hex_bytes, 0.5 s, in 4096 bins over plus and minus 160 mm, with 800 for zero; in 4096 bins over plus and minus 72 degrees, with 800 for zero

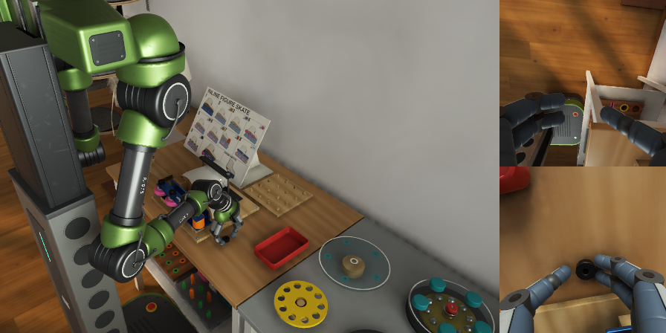R -51 943 960, 0 100 0, -83 0 -55, 29, tips 0 -23 145, 12 23 146, -12 23 147. L -689 878 1445, 0 100 0, 75 0 66, 38, tips 0 28 129, 12 -27 131, -12 -27 130. Base. Camera 960, 2 56 83, 100 -3 0

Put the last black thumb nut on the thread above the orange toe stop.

80681980D800800800C868008128008007E68008007E3800800800800800800800B1D800800800800800800800800800800800800
